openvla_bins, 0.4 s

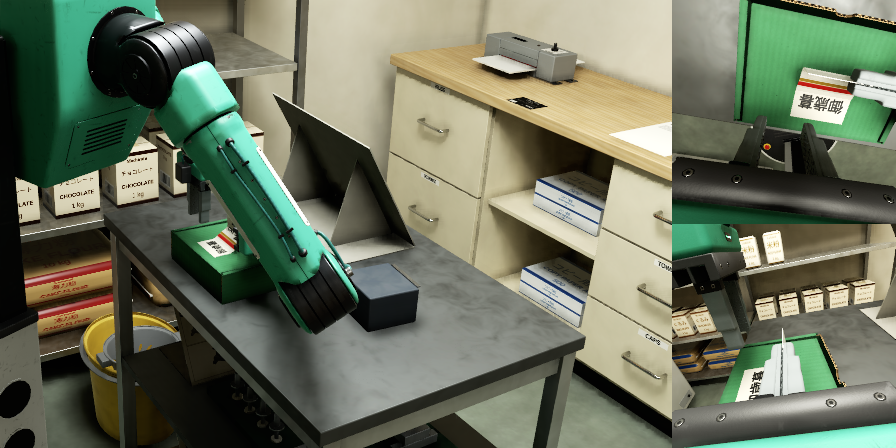R -197 -4 1891, -56 -29 78, 83 -19 53, 0. L -284 -23 1903, -6 91 42, 56 38 -73, 38. Base. Camera 1763, 6 -91 -42

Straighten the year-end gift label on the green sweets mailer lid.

128 128 128 128 128 128 0 145 164 116 128 128 128 88 128 128 128
